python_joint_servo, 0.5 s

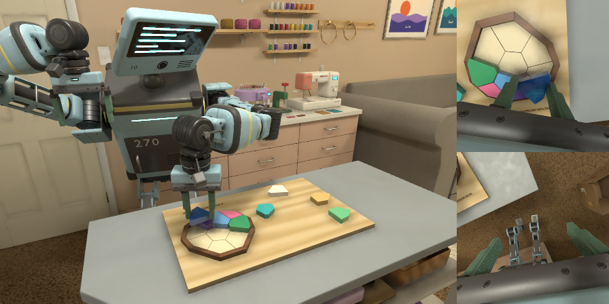R joints 155 40 -84 110 -54 106 -104, 389 -166 1142, 0 0 -100, 0 -100 0, 110. L joints 120 19 -80 75 87 -100 42, 593 104 933, -1 1 -100, -23 -97 0, 47. Torso joints 360. Camera 1156 67 1302, -92 18 -35, 21 98 -3
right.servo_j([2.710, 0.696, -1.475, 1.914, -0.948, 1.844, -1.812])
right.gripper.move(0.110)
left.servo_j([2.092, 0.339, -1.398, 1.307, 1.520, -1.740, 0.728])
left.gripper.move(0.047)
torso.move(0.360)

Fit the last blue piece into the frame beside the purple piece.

right.servo_j([2.709, 0.697, -1.475, 1.915, -0.948, 1.844, -1.812])
left.servo_j([2.069, 0.297, -1.404, 1.260, 1.495, -1.711, 0.704])
left.gripper.move(0.038)
